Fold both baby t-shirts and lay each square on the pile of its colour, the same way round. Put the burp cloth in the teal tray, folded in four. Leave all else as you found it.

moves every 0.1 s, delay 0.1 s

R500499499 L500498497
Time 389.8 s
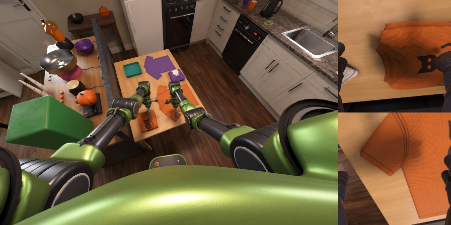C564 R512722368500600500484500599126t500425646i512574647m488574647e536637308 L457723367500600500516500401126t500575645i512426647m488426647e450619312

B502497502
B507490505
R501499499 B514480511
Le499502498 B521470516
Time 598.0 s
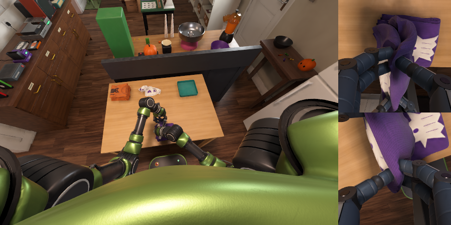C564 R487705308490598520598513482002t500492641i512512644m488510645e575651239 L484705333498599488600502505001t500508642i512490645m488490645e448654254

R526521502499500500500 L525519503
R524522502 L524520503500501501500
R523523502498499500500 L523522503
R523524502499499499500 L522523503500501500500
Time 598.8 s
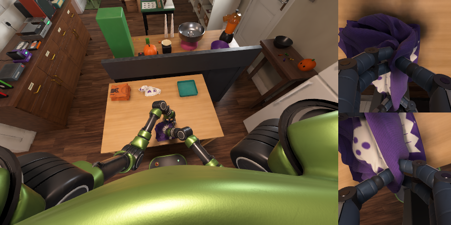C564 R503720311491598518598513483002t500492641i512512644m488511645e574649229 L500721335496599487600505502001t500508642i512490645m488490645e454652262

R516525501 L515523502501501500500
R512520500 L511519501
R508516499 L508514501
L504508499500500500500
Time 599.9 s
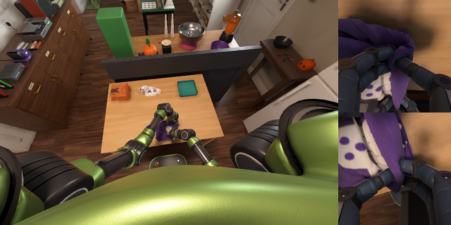C564 R508730312491598518598513482002t500492641i512512644m488511645e570649227 L506730336495599487600506501001t500508641i512490644m488490645e457650268

R494490497 L492490498500499499500
R489482497 L487482497
R484475496 L482475496500498499500
R480471495 L479470496501499499500
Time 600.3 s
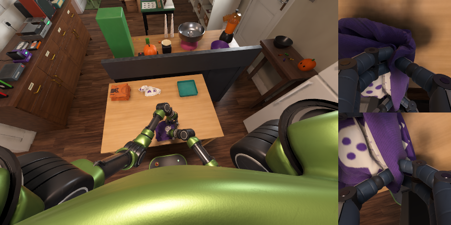C564 R506727311491598518598513482002t500492641i512512644m488511645e571649227 L504727336495599487600505502001t500508641i512490644m488490645e456651265

R478470494 L477469495501498498500
R477471494 L476470495
R477472494501499500500 L476471494500498499500
R477473494 L475472495500498499500
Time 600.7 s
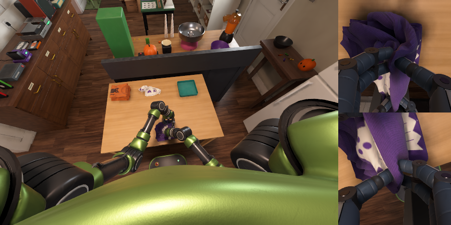C564 R499717310491598518598512483002t500492641i512512644m488510645e575649230 L497717334498599488600503504001t500508641i512490644m488490645e452653259

R476474494501499500500 L474473494500497499500
R475474494 L473474494500497499500
R474475493501499500500 L472474493500497499500
R474475492 L472474493500497499500
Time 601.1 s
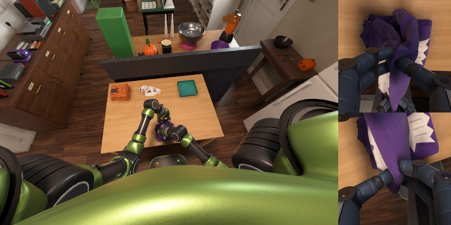C564 R490706308491598519598512484002t500492641i512512644m488510645e576651237 L488707332500599488600501508001t500508641i512490644m488490645e448654254

R474476492 L472475492500497499500
R474477492500499500500 L472475492501496500500
R473478492 L471477491501496500500
R472483491500499500500 L469482490501496500500
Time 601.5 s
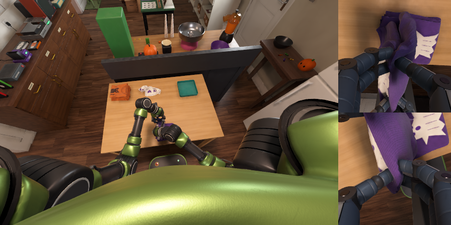C564 R481698306491598520598512485001t500492641i512512644m488510645e573652243 L478698330501599489599500511001t500508641i512490644m488490645e446655249

R470488490500499500500 L468488489500496500500
R470496489500498500500 L467496488500497501500
R473503489500498500500 L470502489500497501500
R488513492500498500500 L485512493500498502500
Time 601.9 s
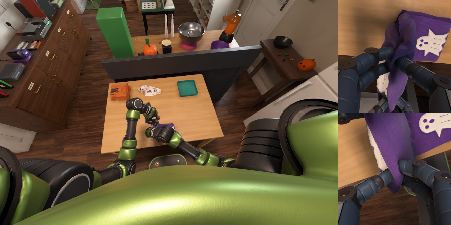C564 R472695303491598520598512486001t500492641i512512644m488510645e569654248 L469695327502599490599500515001t500508641i512490644m488490645e445655246

R506520497 L504519497
R522521500 L521521500499501503500
R531518503499500502500 L530517502499502503500
R535515503498500503500 L534513504498502503500
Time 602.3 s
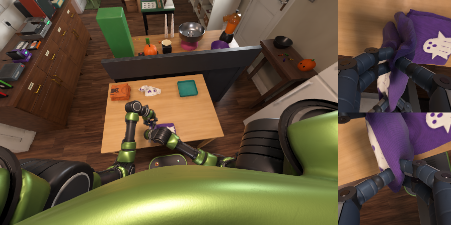C564 R473701302491598519599512488001t500492641i512512644m488510645e572653246 L469701326500599489599502516001t500508641i512490644m488490645e446655244

R535513503498500504500 L534512504498503502500
R534514503499500503500 L533514504499503502500
R532517503500500503500 L531516503500503503500
R531520503500500503500 L529519503500502504500
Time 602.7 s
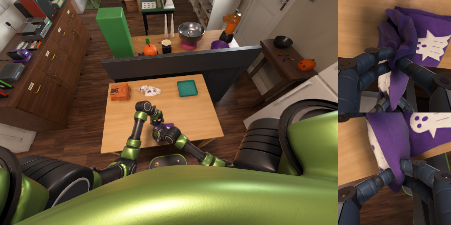C564 R484706303487598517598515488001t500492641i512512644m488510645e577651238 L480706328496599487599506513001t500508641i512490644m488490645e447655249

R530522503500500504500 L528521503500502504500
R529524503500500504500 L526523504499502504500t500480489
R527526503500500504500 L525525504499502504500
R526527502500500504500 L524526504499502505500
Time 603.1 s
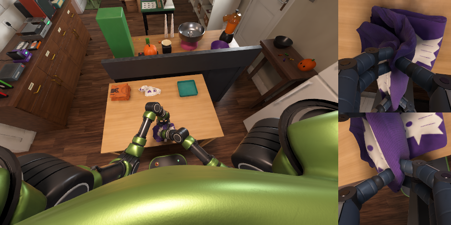C564 R494714305483597517597520488001t500492641i512512644m488510645e577648229 L490714329490599486599512510001t500508641i512490644m488490645e450654255

R524528502500501504500 L523527503500501505500
R522527502500501504500 L521526502500501505500
R519526501499500504500 L518525501500501505500
R515522500500500504500 L513520501500500504500
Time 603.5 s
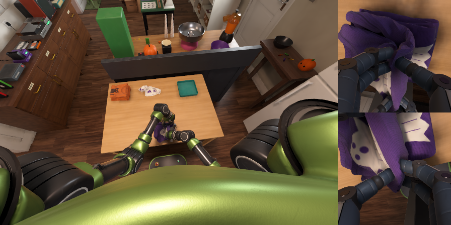C564 R500722306479596516596524487001t500492641i512512644m488510645e573648225 L497722330484598485598517509001t500508641i512490644m488490645e454653259

R511517500500500504500 L510515501500500503500
L505509500
hold
hold
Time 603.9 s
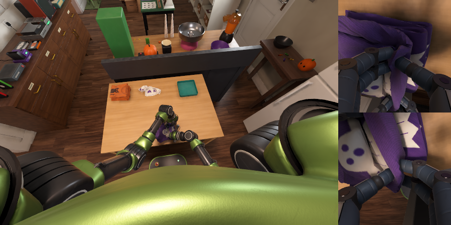C564 R505729307474595516595528488002t500492641i512511644m488510645e569648223 L501729331480597485597522508001t500508641i512490644m488490645e457651263

hold
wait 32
R501500501500500501500 L500499502500500501500
R502499503500500503500 L501499504500500503500
R503499505499500504500 L502499506500500504500
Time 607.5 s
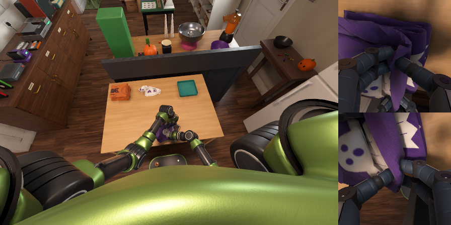C564 R505729307474595516595528488002t500492641i512511644m488510645e569648223 L501729331479597485597522508001t500508641i512490644m488490645e457651263

R503499506499500504500t500520489i500483493 L502499506499500504500i500518492
Rt500514493i500488495m500487494 L501498505t500487494i500513495m500513494
Rt500501500i500498500m500498499 Lt500500501i500502499m500502499
Rt500491503i500505502m500506501 Lt500509503i500494501m500494501
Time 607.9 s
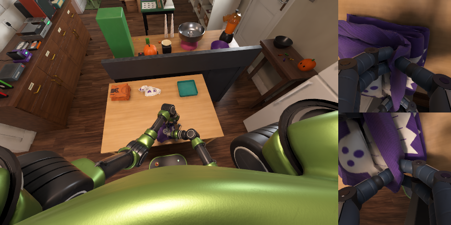C564 R506728309469594515594532487002t500492642i512511644m488510645e565649223 L502729333475595484596526508001t500508641i512490645m488490645e459650267

Rt500490504i500506502m500507502 L499499500501500500500t500510504i500493502m500493502
Rt500490503i500506502m500507502 Lt500510503i500492502m500493502
Rt500490502i500505501m500506501 Lt500508502i500494501m500492501
R500499499t500492501m500503500 L500499499t500504500m500496500
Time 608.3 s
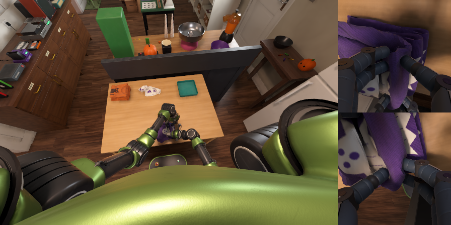C564 R506728309469594515594533487019t500481646i512517647m488517647e565649223 L502728334475596484596527508018t500519646i512483647m488483647e459650267

R501499499t500492501i500503500m500504500 L501499499t500503500i500497500m500497500
R503498500t500494500i500503500 L503498499500500499500i500497500m500498500
R504498500501500499500t500495500i500504500m500504500 L505497499t500503500i500496500m500497500
R506497500501500498500t500500499i500504500m500504500 L506497499500500498500t500504500i500496500m500496500
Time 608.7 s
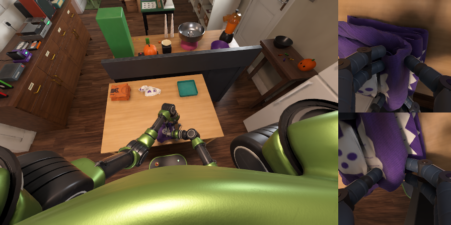C564 R506728309469594515594533487030t500473646i512521647m488521647e565648223 L502728334475596484596527508025t500522646i512479647m488479647e460650267

R507496499t500500499i500505500m500505500 L507496500500500498500
R509495500500500497500 L508496500500500497500t500504500i500496500m500496500
R510495501500500497500t500498500i500504500m500504500 L510495500
R510497501500500497500i500503500m500503500 L510497500501500497500t500504500i500496500m500496500
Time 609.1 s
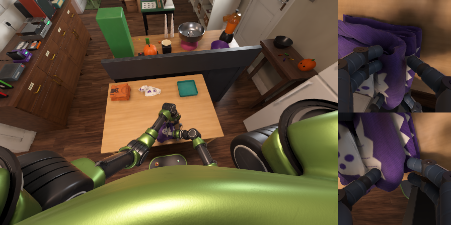C564 R509727310472595515595530487037t500472645i512526647m488526647e564648221 L505727334478596484597524508035t500527646i512475647m488475647e460649268

R510499500500500497500t500496500i500504500m500504500 L511498500501500497500
R510499500501500497500t500497500 L510499500501500497500t500503500i500496500m500496500
R509499500501500497500 L510499500500500497500t500503500
R509499500t500499500 L508499500
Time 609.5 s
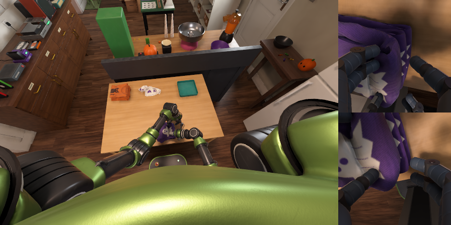C564 R513726310475596516595527488044t500469646i512530647m488530647e562648220 L509726334481597485598521508042t500530646i512471647m488471647e461649268

R508498500500500498500m500501500 L507498500500500498500
R507492499 L507492500
R507483500 L508483500
R512474502500500499500 L506471502501500499500
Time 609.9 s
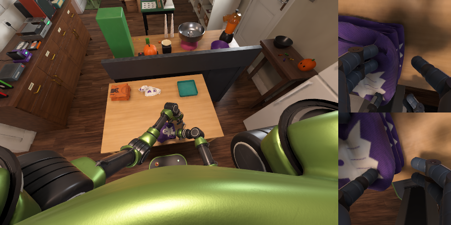C564 R516725310477596516596525488045t500468646i512530647m488531647e560647219 L512725335483597485598519508045t500532646i512469647m488469647e462649269

R518469505 L501464504501499499500
R524471512499499497500 L491463510502498497500
R527477518499498495500 L481467516503497496500
R527483524498497494500 L472475522504496495500
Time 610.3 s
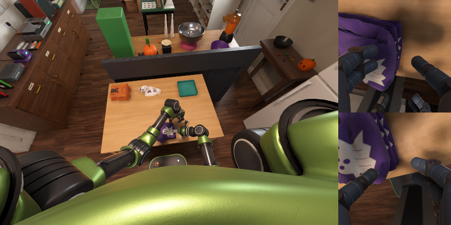C564 R521716312478596516596524488045t500468646i512530647m488531647e556647218 L512715337484598486598517509045t500532646i512469647m488469647e461649268

R525488526498496494500 L468481525505495494500
R524491527498496494500 L465486526505495494500
R523494525498496493500 L464489525505495494500
R521496524498497494500 L464493523504496494500
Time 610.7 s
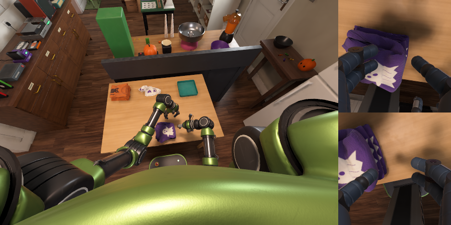C564 R531711321484598513598517492045t500468646i512530647m488531647e552651227 L502707345492599491598509515045t500532646i512469647m488469647e457650267

R518497521498497494500 L466495520504496495500
R514498517498497495500 L472497516503496496500
R510498512 L479498512503497497500
R506499507 L488499506
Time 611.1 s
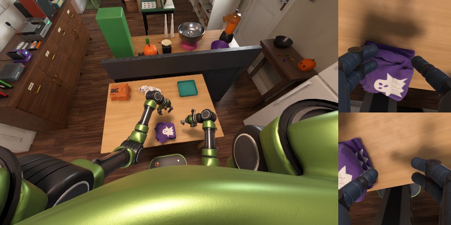C564 R537710329490599510599510495045t500468646i512530647m488531647e552653237 L491705353499600495598502521045t500532646i512469647m488469647e452650268

R503499503500500499500 L495500502
hold
hold
hold
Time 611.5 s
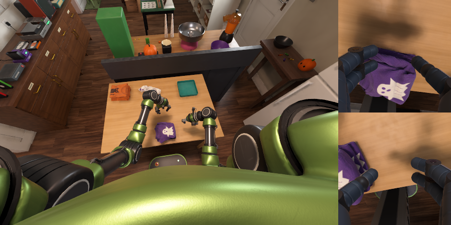C564 R539710331492599509600509496045t500468646i512530647m488531647e552654239 L488705354501600497598500522045t500532646i512469647m488469647e451650268

hold
R499500499
R498500499
hold
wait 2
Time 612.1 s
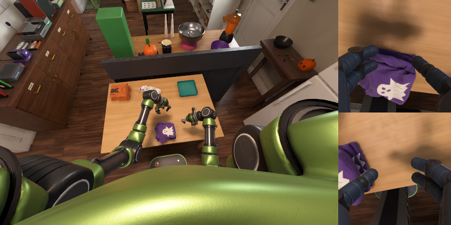C564 R539710331492599509600509496045t500468646i512530647m488531647e552654239 L488705355500600497598500522045t500532646i512469647m488469647e451650268

R495499491t500501500i500499500m500499500 L497501498500502500500t500499499i500501499m500501499
R490499481499500499500t500505499i500495499m500496499 L495504497500504500500t500495500i500505500m500505500
R483500469498501498500t500503500i500496500m500496500 L493507496500506500500t500493499i500505499m500505499
R478501461498502498500t500506499i500495499m500495499 L492509496501508500500t500497500i500503500m500503500
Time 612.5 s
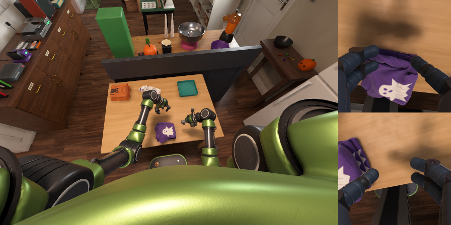C564 R536710326493599508600508495039t500471645i512527647m488528646e552653234 L487707354500600497598500518038t500528645i512473647m488473647e451650268

R473502457498502498500t500514496i500488497m500489497 L491510495501509499500t500496499i500503499m500503499
R470502458497502498500t500504500i500496500m500495500 L491511495501510499500t500489497i500509498m500509498
R467503461i500499500m500499500 L491512495501509500500t500499500i500501500m500501500
R465503463497502498500t500504500i500496500m500496500 L491512495501509500500t500493498i500506499m500506499
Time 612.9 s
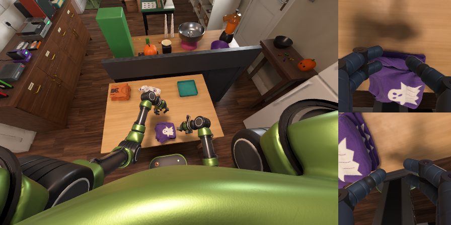C564 R528711314496600506600505493025t500479644i512521646m488522645e557650225 L484710353501600498600499508026t500521644i512478645m488478645e450651268

R462504465497502498500t500499501i500500501m500500501 L492512495501509500500t500502502i500500501m500500501
R460504468497502498500t500505499i500496499m500496500 L493512495501508500500t500497500i500502500m500502500
R458506469498502499500t500499501i500501501m500501501 L493512495501508500500t500502502i500500501m500500501
R457508471498502499500t500498501 L493512494501507500500t500498500i500502500m500502500
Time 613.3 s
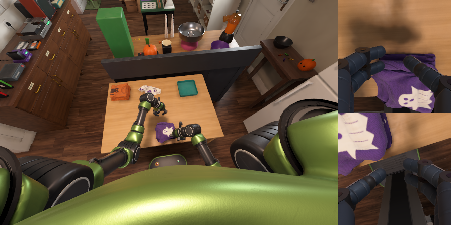C564 R513713300499600502600501490021t500481644i512519646m488520646e573647223 L481715351500600499600500497024t500520645i512479646m488479646e449651268

R457510473498501499500t500498501m500501501 L494515494501507500500t500501501i500500501m500500501
R456513476 L495518494501506500500
R459521480 L496522494501505500500
R464528483 L497525494500504500500
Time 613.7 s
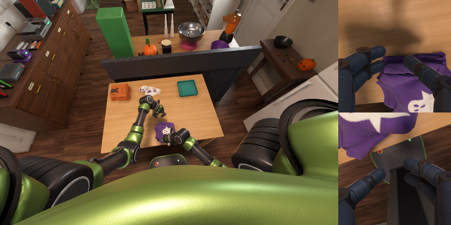C564 R500717293501600501599499489025t500479645i512520647m488521647e579648231 L479720350500600500599500490024t500521646i512479647m488479647e449651267

R471534487 L498527494500503500500
R476535490 L499526494500502500500
R483531494 L499521495
R488524497 L500516496
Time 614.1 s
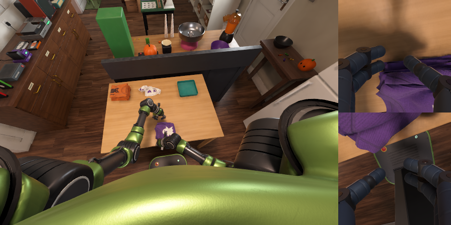C564 R489730288501600500599499489025t500479645i512520647m488521647e577651242 L479731348500600500599500486025t500521646i512479647m488479647e449650268

R493514500 L500509496
R497506504 L500505495
R499501508 L501502492
R499500511 L501501490
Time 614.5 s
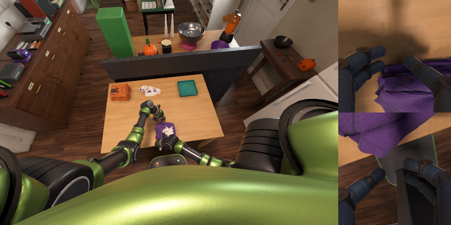C564 R487733289500600500599500489025t500479645i512520647m488521647e574652243 L479733346500600500599500486025t500521646i512479647m488479647e449651268

R498499512 L501500489
R498499512 L501499489
R498498512 L501498488
R498497512 L502497488
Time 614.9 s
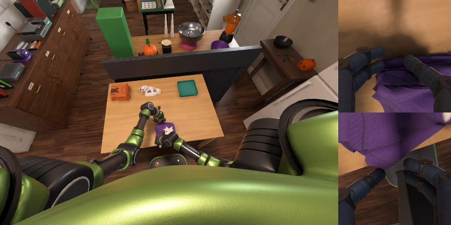C564 R487733294500600500599500489025t500479645i512520647m488521647e571653244 L479733343500600500599500486025t500521646i512479647m488479647e449652264

R498496513 L502496488
R499496513 L501496488
R499497512 L501497488
R499498510 L501498489
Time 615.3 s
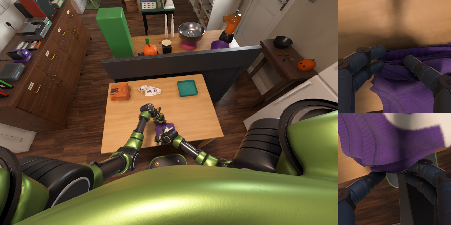C564 R486732298500600500599500490025t500479645i512520647m488521647e569653244 L480732340501600501599500486025t500521646i512479647m488479647e448653260

R498498510 L501500488t500501500
R499499508500501500500 L501500491m500501500
Rt500499501
hold
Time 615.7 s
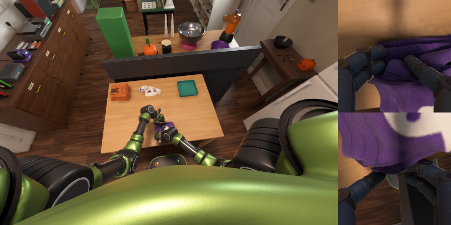C564 R486732301500600500599500489024t500479645i512520647m488521647e567654245 L480732337500600500599500486025t500522646i512479647m488479647e448653257

R500500500t500499501
Rt500498500
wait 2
R501500490 L499499505
R502498481 L498497511
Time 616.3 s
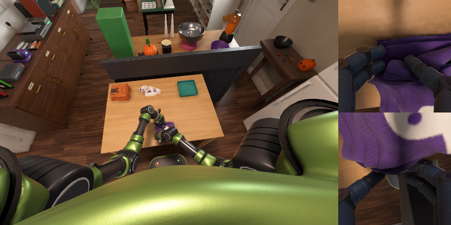C564 R486732301500600500599500489026t500478645i512520647m488521647e567654245 L480732337500600500599500486025t500522646i512479647m488480647e448653257

R507491473t500501500 L498490517500499500500
R511482473t500501500 L498481518500497500500
R518471481 L498471514500494500500
R523465490 L499465509500491500500m500499500
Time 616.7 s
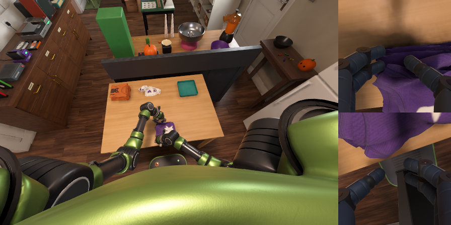C564 R488728293500600500599500489025t500478645i512520647m488521647e573652242 L480728342501600500599499488025t500522646i512479647m488480647e448653261

R531466499 L501467503500490500500
R537471505500499500500t500499500i500501500m500501500 L502472501501490500500t500502500i500498500m500498500
R541478510501499500500 L505478499500491500500m500498500
R542482515501498500500t500498500i500502500m500502500 L507482499500492500500t500504500i500496500m500496500
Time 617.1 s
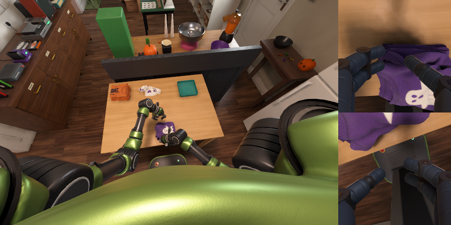C564 R499717293499600500599501489026t500478645i512521647m488521647e579649234 L480717344500600500600500500027t500523646i512479647m488479647e448653259

R542486519502498501500 L510485499500493500500
R542488522502498501500t500498500i500503500m500502500 L512488498500494500500t500503500i500497500m500497500
R541491524502498501500t500498500 L513490497500495500500t500503500i500497500m500497500
R540493525502497501500t500498500i500503500m500502500 L514493496500495500500t500503500i500496500m500496500
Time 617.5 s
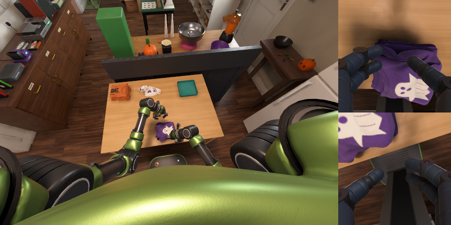C564 R516712302498600502600503492030t500476646i512523647m488523647e570647221 L484712344500600500600500509035t500527646i512475647m488475647e449653258

R538495525502497501500t500498500 L513495496500496500500t500504500i500496500m500496500
R535496524502497500500m500502500 L513497496500497500500
R529498519502498500500 L510498496t500503500i500497500m500497500
R521499514 L508499497
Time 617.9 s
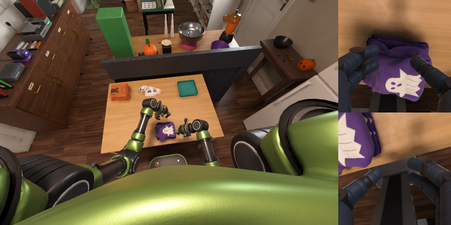C564 R527710310496600504600504495034t500474646i512525647m488525647e560648221 L488711343500600500599500513042t500530646i512471647m488471647e449653257

R512500508
L502499498
hold
R500499499
